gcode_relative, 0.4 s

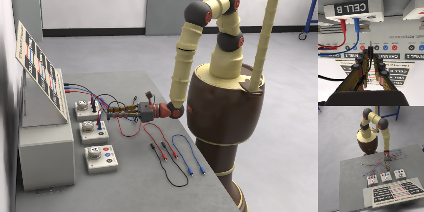R 656 185 949, 98 -19 -9, 19 98 0, 11. Base. Camera 927 1516 1736, -30 -83 -48, -95 30 8

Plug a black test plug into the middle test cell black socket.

G91 G1 X21.8 Y1.3 Z-37.1 A-0.4 B0.3 C-0.5 S0.5
